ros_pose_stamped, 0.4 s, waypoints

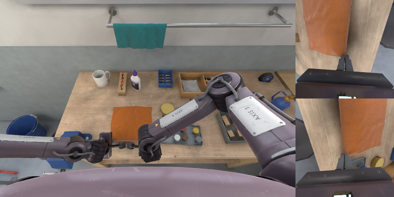R 331 -11 24, 45 0 -89, 89 0 45, 2. L 332 195 24, 44 0 -90, -90 0 -44, 2. Base. Head 0 56. Camera 126 2 739, 56 0 -83, 0 -100 0
right_pose: {position: {x: 0.3308, y: -0.0115, z: 0.0243}, orientation: {x: 0.688, y: 0.688, z: 0.162, w: 0.163}}
right_gripper: {position: 0.0017}
left_pose: {position: {x: 0.3320, y: 0.1947, z: 0.0241}, orientation: {x: -0.689, y: 0.688, z: -0.162, w: 0.159}}
left_gripper: {position: 0.0020}
base: {forward: 0.0000, left: 0.0000, turn_left: 0.000}
head: {pan: -0.001, tilt: 0.978}

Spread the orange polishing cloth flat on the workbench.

right_pose: {position: {x: 0.3290, y: -0.0119, z: 0.0339}, orientation: {x: 0.703, y: 0.698, z: 0.095, w: 0.098}}
right_gripper: {position: 0.0397}
left_pose: {position: {x: 0.3288, y: 0.1952, z: 0.0339}, orientation: {x: -0.701, y: 0.701, z: -0.097, w: 0.094}}
left_gripper: {position: 0.0400}
